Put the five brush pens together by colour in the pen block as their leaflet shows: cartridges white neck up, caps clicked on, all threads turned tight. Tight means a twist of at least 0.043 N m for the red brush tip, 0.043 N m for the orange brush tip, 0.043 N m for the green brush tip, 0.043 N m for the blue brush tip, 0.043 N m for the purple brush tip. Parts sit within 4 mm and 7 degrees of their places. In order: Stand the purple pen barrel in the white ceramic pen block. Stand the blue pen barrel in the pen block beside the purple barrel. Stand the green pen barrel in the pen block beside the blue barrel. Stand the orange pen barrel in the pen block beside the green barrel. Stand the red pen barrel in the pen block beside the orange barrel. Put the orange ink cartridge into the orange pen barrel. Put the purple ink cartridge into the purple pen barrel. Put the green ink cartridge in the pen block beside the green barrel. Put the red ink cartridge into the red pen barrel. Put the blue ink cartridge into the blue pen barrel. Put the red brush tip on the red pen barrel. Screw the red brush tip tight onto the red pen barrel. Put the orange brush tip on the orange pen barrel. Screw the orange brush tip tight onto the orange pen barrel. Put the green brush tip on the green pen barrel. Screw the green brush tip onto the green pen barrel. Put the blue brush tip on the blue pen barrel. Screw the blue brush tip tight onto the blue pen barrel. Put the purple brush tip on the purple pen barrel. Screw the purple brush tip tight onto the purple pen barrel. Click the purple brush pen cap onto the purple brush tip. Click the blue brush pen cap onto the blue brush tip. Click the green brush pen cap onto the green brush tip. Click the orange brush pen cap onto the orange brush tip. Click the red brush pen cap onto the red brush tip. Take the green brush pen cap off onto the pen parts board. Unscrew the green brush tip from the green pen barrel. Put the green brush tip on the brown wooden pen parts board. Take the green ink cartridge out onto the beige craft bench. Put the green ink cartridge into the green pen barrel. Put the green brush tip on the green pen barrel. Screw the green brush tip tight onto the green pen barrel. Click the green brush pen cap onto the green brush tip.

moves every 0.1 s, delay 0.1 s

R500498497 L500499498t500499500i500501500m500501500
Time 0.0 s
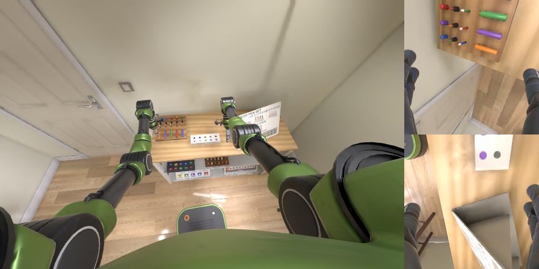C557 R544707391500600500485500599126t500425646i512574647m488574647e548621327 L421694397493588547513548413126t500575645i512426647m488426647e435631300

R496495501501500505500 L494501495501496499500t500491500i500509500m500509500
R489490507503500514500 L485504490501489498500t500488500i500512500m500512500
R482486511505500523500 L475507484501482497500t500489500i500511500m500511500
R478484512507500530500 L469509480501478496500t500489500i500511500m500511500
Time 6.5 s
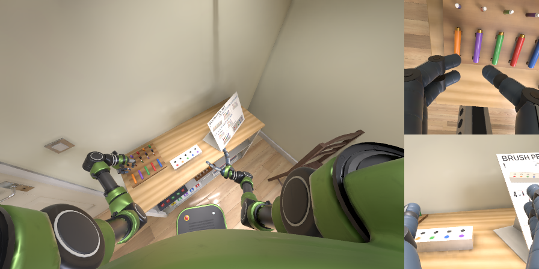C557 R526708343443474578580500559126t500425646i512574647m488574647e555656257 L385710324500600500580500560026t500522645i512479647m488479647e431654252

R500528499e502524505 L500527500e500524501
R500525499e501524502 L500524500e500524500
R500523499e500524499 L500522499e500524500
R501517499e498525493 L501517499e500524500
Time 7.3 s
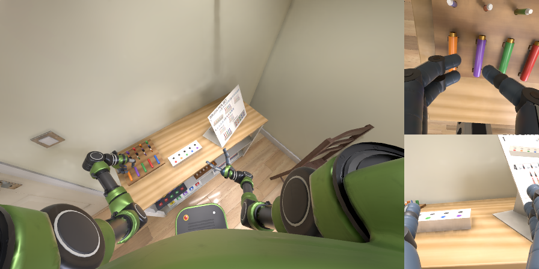C557 R526707342443474578580500559126t500425646i512574647m488574647e555656256 L385710324500600500580500560026t500522645i512479647m488479647e431654252

hold
L503507505
L506515510500501500500
L507525510
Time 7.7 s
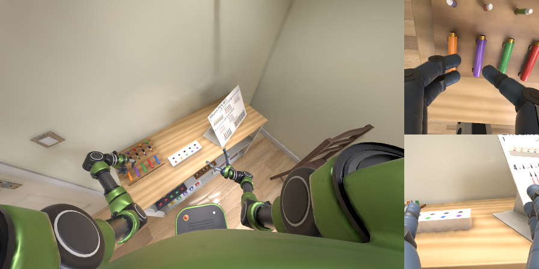C557 R526708343443474578580500559126t500425646i512574647m488574647e555656257 L385710325500600500580500560026t500522645i512479647m488479647e431654252

L505530507500501500500
L503531503
L502527501
L501521499
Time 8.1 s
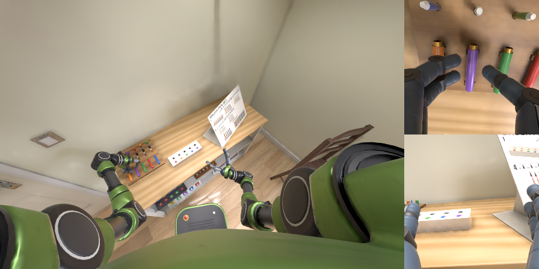C557 R526708343443474578580500559126t500425646i512574647m488574647e555656257 L387721328500600500581500559026t500522645i512479647m488479647e430654254

L500514499t500497500i500504500m500504500
L500508499t500496500i500505500m500505500
Li500505500m500505500
Lt500496500i500505500m500505500
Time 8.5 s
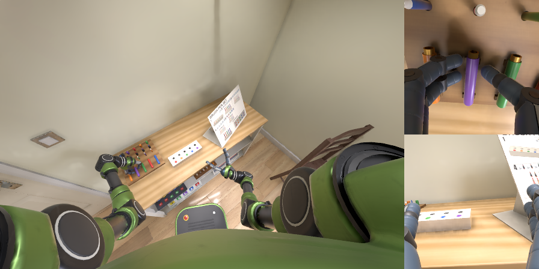C557 R526708343443474578580500559126t500425646i512574647m488574647e555656257 L387727328500600500581500559021t500520645i512481646m488481646e430653255

Lt500496500i500505500m500505500
Li500505500m500505500
Lt500496500i500500501m500505500
Lt500498499i500502499m500502499
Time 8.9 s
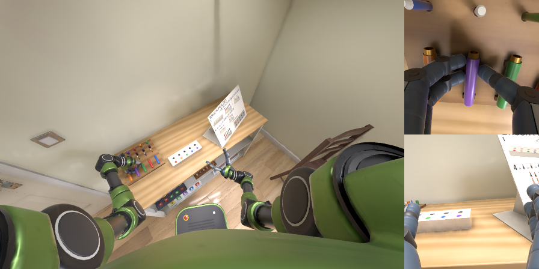C556 R526708343443474578580500559126t500425646i512574647m488574647e555656257 L387727328500600500581500559014t500516645i512485647m488486647e429653255

Lt500492497i500507498m500506498
Lt500487494i500511495m500511495
L501500499t500486494i500512495m500512495
R500499499 L501493499i500512495m500512495
L503485500i500511496
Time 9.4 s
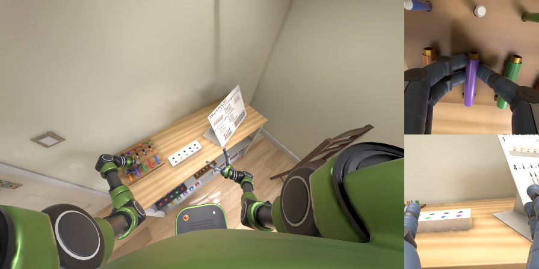C557 R526708343443474578580500559126t500425646i512574647m488574647e555656257 L387727328500600500581500559010t500514644i512487646m488487646e429653255

L509477503501501500500
L518472506503501501500
L532474512508503502500
L545478517513505503500
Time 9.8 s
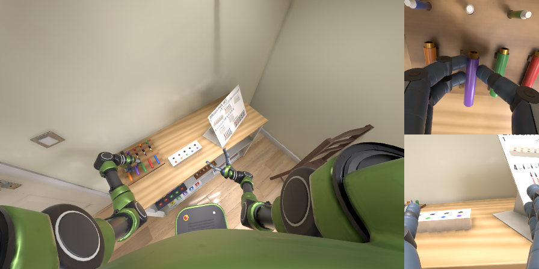C557 R526707342443474578580500559126t500425646i512574647m488574647e555656256 L390720329500600501581500558009t500513644i512487646m488487646e432654253

L555483521518507505500
L560486523522508506500
L563488524527509508500
L563490524530511508500
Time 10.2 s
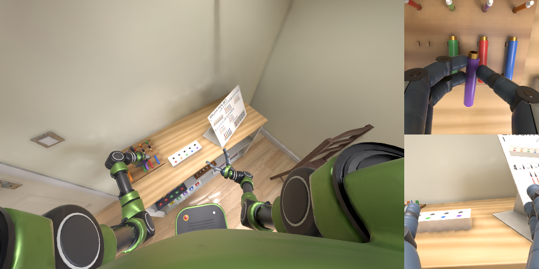C557 R526707342443474578580500559126t500425646i512574647m488574647e555656256 L408713337494598521586494551009t500513644i512487646m488487646e442656243

L563491524533512509500
L562492524534512509500
L561493523535512509500
L560494523535512509500
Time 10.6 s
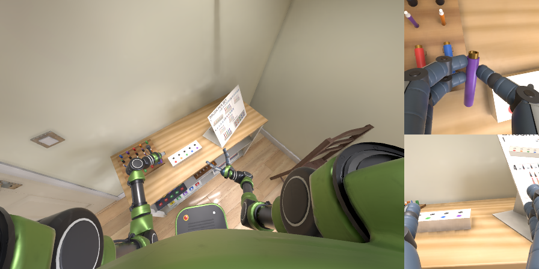C556 R526707343443474578580500559126t500425646i512574647m488574647e555656257 L430709347490581557593487534009t500513644i512487646m488487646e448656229

L560495524535512509500
L560496524534512510500
L560497525533512510500
L560497525531511509500
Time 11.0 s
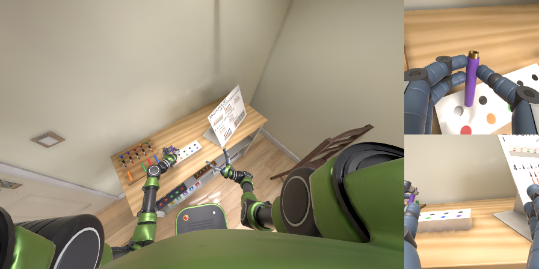C556 R526707343443474578580500559126t500425646i512574647m488574647e555656257 L450707356493554584598487517009t500513644i512487646m488487646e446655224

L559498525528510508500
L556498524524508507500
L550499522519507505500
L542501518514506504500
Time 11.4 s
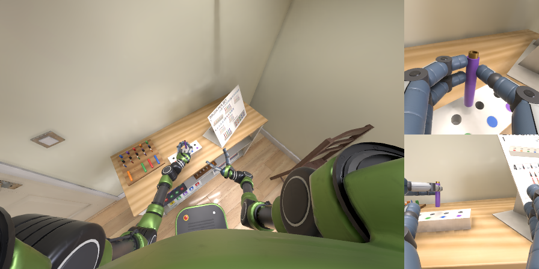C557 R526707343443474578580500559126t500425646i512574647m488574647e555656257 L475705367501515599600496499009t500513644i512487646m488487646e444656236

L530507512509504503500
L518511507506503502500
L508510503
hold
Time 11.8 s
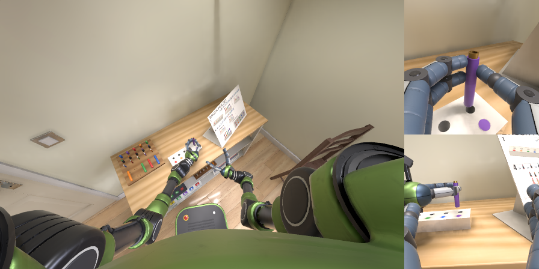C557 R526707342443474578580500559126t500425646i512574647m488574647e554656256 L486706372506502600600500494009t500513644i512487646m488487646e448655249

hold
hold
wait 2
L499499500
hold
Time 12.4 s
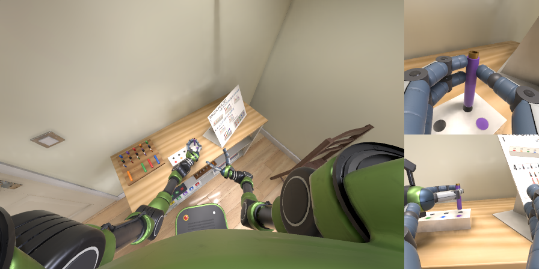C557 R526707342443474578580500559126t500425646i512574647m488574647e554656257 L488708372507500600600501493009t500513644i512487646m488487646e448655252

L499499500
hold
hold
Li500510497m500513495
hold
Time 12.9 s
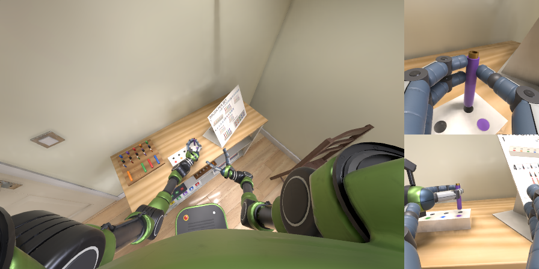C557 R526707343443474578580500559126t500425646i512574647m488574647e554656257 L487708373507501600600501493009t500513644i512487646m488487646e448655252

L500501499
L500504500
L500506500501500500500
L500506500
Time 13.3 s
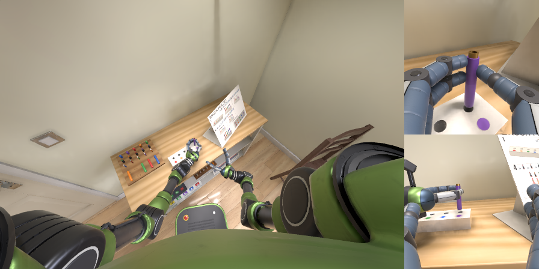C557 R526707343443474578580500559126t500425646i512574647m488574647e554656257 L487709373507501600600501493009t500514644i512487646m488488646e448655252

L500504499
L500503499
L500503499
L500503499
